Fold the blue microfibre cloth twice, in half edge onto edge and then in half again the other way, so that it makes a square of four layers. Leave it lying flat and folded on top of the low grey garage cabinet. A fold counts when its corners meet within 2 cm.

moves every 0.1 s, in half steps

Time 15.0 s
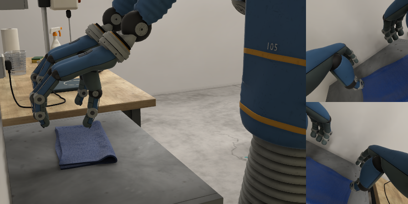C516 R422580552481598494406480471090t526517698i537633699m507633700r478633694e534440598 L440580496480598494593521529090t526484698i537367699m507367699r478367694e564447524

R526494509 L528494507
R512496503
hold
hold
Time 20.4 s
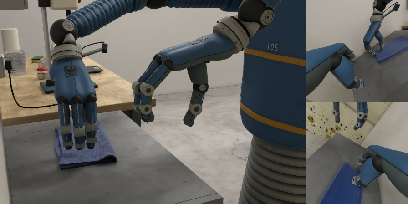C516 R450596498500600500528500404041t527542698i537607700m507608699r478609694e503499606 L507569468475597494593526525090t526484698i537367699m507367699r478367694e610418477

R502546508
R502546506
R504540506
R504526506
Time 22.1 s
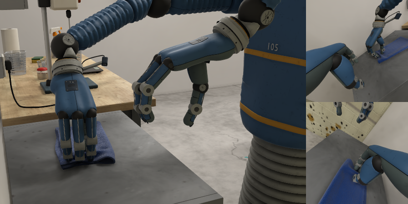C516 R449605498500600500528500404022t526550698i537599700m507597699r478597694e503507604 L507569468475597494593526525090t526484698i537367699m507367699r478367694e610418477

Rt500506499i500496500m500495500r500495500
Rt500506499i500496500m500496500r500495500
R506504508t500504500i500496500m500496500r500495500
Rt500504500i500495500m500496500r500495500
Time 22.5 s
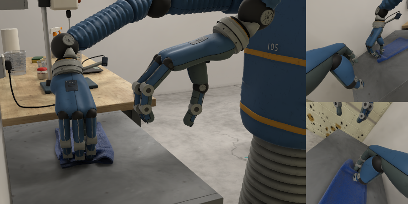C516 R449606498500600500528500404013t526555698i537594700m507592699r478591694e503507604 L507569468475597494593526525090t526484698i537367699m507367699r478367694e610418477

Rt500504500i500495500m500496500r500495500
Rt500505500i500495500m500496500r500495500
Rt500505500i500495500m500495500r500495500
Rt500503500i500494500m500495500r500495500
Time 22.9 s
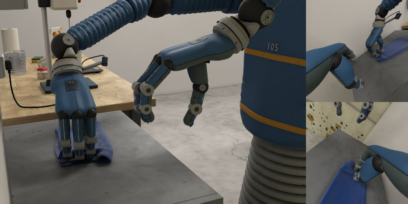C516 R449605498500600500528500404007t526557699i537590700m507588700r478585694e503507604 L507569468475597494593526525090t526484698i537367699m507367699r478367694e610418477

Rt500501499i500493499m500495500r500495500
Ri500493499m500494499
Ri500498499m500494499
Rt500506499i500498499m500499499
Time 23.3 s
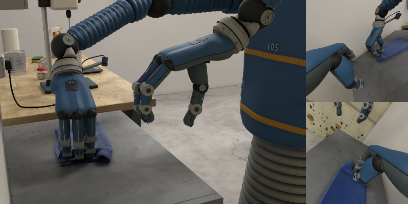C516 R449605498500600500528500404005t526555698i537586700m507584700r478581694e503507604 L507569468475597494593526525090t526484698i537367699m507367699r478367694e610418477

Rt501510498i500496498m500499499
Rt501514497i500493498m500498498
Rt501514496
hold
R506500508m500497499
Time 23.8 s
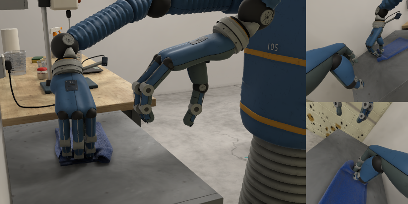C516 R449605498500600500528500404002t527558698i537586700m507585699r478581694e503507604 L507569468475597494593526525090t526484698i537367699m507367699r478367694e610418477

R504490510i500493497
R503472518498500500500
R499450526492500498500
R492430546482500495500
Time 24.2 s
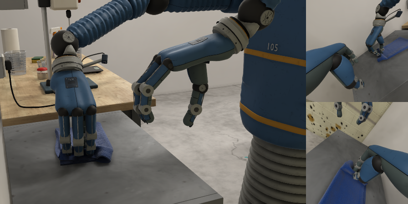C516 R449604499500600499528499404001t527558698i537586700m507585699r478581694e502502608 L507569468475597494593526525090t526484698i537367699m507367699r478367694e610418477

R485416569474500493500
R480422589472500491500t500512497
R476434595472500489500
R478456589478498489500 L500498502
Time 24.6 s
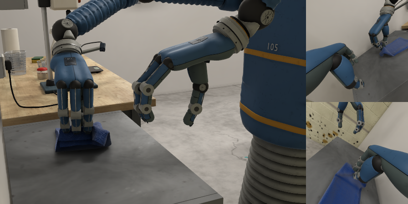C516 R446589511503599483527483405000t527559698i538587700m507585699r478581694e494493631 L507569468475597494593526525090t526484698i537367699m507367699r478367694e610418477

R479474573484498491500
R486486551490498492500m501497499
R495494528
L504496502
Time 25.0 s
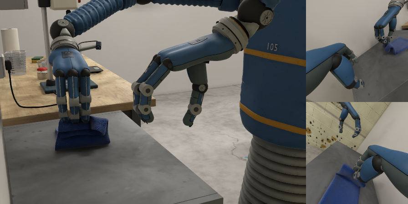C516 R443587520507597475527474407000t527560698i538587700m507585700r478581694e491496643 L507569468475597494593526525090t526484698i537367699m507367699r478367694e610419476

hold
hold
hold
hold
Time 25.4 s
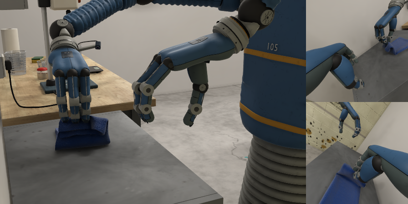C516 R443587521507597475527474407000t528560698i538587700m507585700r478581694e491496643 L507569468475597494593526525090t526484698i537367699m507367699r478367694e610418477

hold
R502496504
L502496502
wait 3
R497498518498502500500
R491500534494502498500
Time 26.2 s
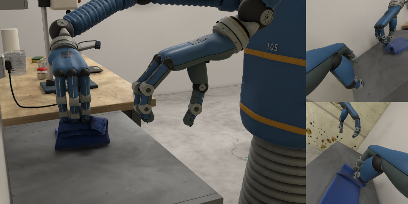C516 R443586521508597475527474407000t528560698i538587700m507585700r478581694e491496644 L507569468475597494593526525090t526484698i537367699m507367699r478367694e610418477

R484504559490500498500
R479512573488500497500
R477526581486500495500
R477538579484500493500
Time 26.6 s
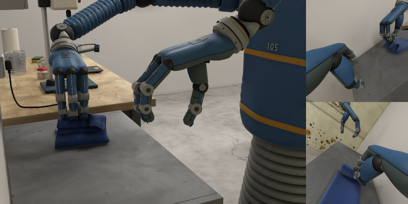C516 R440589532508595469526468409000t528560698i538587700m507585700r478581694e490500654 L507569468475597494593526525090t526484698i537367699m507367699r478367694e610418476

R479544567484500495500
R484548555488500495500i499491497
R492540536492500496500 L502498500
R497530522494500496500
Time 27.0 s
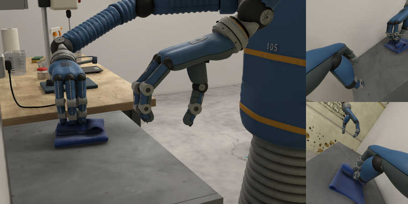C516 R436596541511591461525460412000t527560698i538587700m507585700r478581694e490510662 L507569468475597494593526525090t526484698i537367699m507367699r478367694e610418476

R500514510
R502504506
hold
R504496502502500502500
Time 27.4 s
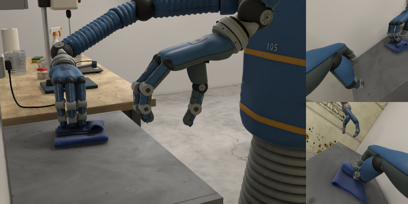C516 R436599543512590459525457413000t527560698i537587700m507585700r478581694e490513662 L507569468475597494593526525090t526484698i537367699m507367699r478367694e610418477

hold
hold
R506494496508500504500t500510497r500501500
R508492490518500505500t499498499i500504500m499509501r499513502
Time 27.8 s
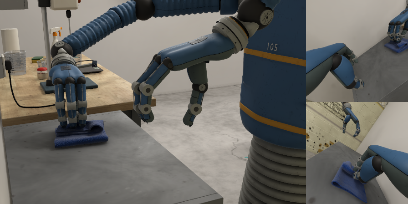C516 R436599543511591460525459412000t527560698i537587700m507585700r478581694e490512662 L507569468475597494593526525090t526484698i537367699m507367699r478367694e610419477

R511490482528500509500t499474501i500523501m500524501r499537503
R511492480536500510500t500465501i500538500m500539500r500541501
R511496480541500512500t500466501i499533500m500532500r501540498
R509500484541500514500t500475499m500517499r501521497
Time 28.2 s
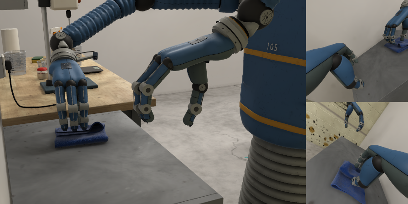C516 R437599541507597479527478406066t527529699i537620701m507620700r477623695e490501653 L507569468475597493593526525090t526484698i537367699m507367699r478367694e610418477

R505504488539500514500t499487499i500513499m500513499r501511498
R506506494532500511500t500494499
R500502506520500507500r500501500
R497498520
